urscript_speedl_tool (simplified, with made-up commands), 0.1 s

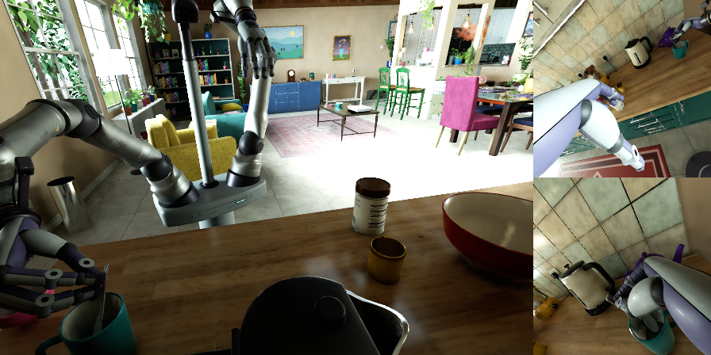R -248 253 257, 90 42 2, 2 1 -100, 0, tips 15 47 135, 23 55 138, 6 58 139, -12 52 134. L -45 30 838, 0 100 0, -41 0 91, 106, tips 17 12 136, 28 -115 137, 6 -116 138, -18 -116 134. Camera 415, -2 41 91, 100 5 0

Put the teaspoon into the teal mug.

right: speedl(in_tool([-0.060, -0.003, 0.023, 0.00, 0.00, 0.00]), a=5)
right: rq_move(255)
right: set_thumb([0.000, 0.000, 0.000])
right: set_index([0.000, 0.000, 0.000])
right: set_middle([0.000, 0.000, 0.000])
right: set_ring([0.000, 0.000, 0.000])
left: speedl(in_tool([0.000, 0.000, 0.000, 0.00, 0.00, 0.00]), a=5)
left: rq_move(0)
left: set_thumb([0.000, 0.000, 0.000])
left: set_index([0.000, 0.000, 0.000])
left: set_middle([0.000, 0.000, 0.000])
left: set_ring([0.000, 0.000, 0.000])
